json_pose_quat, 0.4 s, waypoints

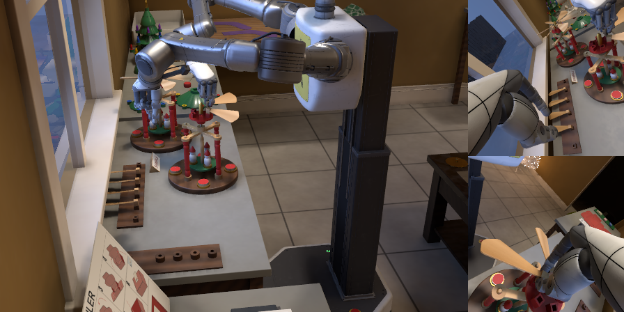R 435 -40 287, -1 -1 -100, -43 90 -1, 2, tips 17 38 134, 17 63 135, 7 49 68, -11 47 60. L 615 259 372, 0 0 -100, -34 94 0, 9, tips 15 -32 135, 16 -68 135, 7 -47 80, -11 -43 71. Base. Camera 543 1747 1015, -9 -88 -47, -99 12 -2
{"right": {"position": [0.435, -0.040, 0.287], "rotation": [0.004, 0.220, -0.975, 0.004], "gripper": 0.002, "thumb": [0.017, 0.038, 0.134], "index": [0.017, 0.063, 0.135], "middle": [0.007, 0.049, 0.068], "ring": [-0.011, 0.047, 0.060]}, "left": {"position": [0.615, 0.259, 0.372], "rotation": [0.000, 0.175, -0.985, 0.001], "gripper": 0.009, "thumb": [0.015, -0.032, 0.135], "index": [0.016, -0.068, 0.135], "middle": [0.007, -0.047, 0.080], "ring": [-0.011, -0.043, 0.071]}, "base": [0.000, 0.000, 0.000]}

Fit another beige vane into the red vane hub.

{"right": {"position": [0.438, -0.042, 0.277], "rotation": [0.017, 0.225, -0.974, -0.008], "gripper": 0.000, "thumb": [0.017, 0.049, 0.131], "index": [0.019, 0.054, 0.131], "middle": [0.007, 0.048, 0.068], "ring": [-0.011, 0.046, 0.060]}, "left": {"gripper": 0.010, "index": [0.016, -0.069, 0.135], "middle": [0.006, -0.047, 0.079]}}
